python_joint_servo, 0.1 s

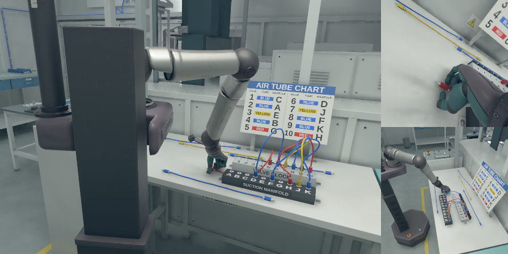R joints 64 89 30 94 3 -28 -46, 483 -240 -4, 4 9 -99, 90 -43 0, 15, tips 17 26 106, 17 67 108, 6 44 74, -10 41 66, -22 39 60. Torso joints 882. Base. Camera -658 -224 554, 95 8 -29, 9 -100 2
arm.servo_j([1.114, 1.553, 0.525, 1.633, 0.055, -0.484, -0.798])
arm.gripper.move(0.015)
arm.move_thumb(0.017, 0.026, 0.106)
arm.move_index(0.017, 0.067, 0.108)
arm.move_middle(0.006, 0.044, 0.074)
arm.move_ring(-0.010, 0.041, 0.066)
arm.move_little(-0.022, 0.039, 0.060)
torso.move(0.882)
base.move(0.000, 0.000, 0.000)

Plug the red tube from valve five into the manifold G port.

arm.servo_j([1.113, 1.554, 0.525, 1.632, 0.055, -0.484, -0.798])
arm.gripper.move(0.013)
arm.move_thumb(0.017, 0.028, 0.106)
arm.move_index(0.018, 0.065, 0.108)
arm.move_middle(0.007, 0.044, 0.074)
arm.move_ring(-0.010, 0.041, 0.067)
arm.move_little(-0.021, 0.039, 0.060)
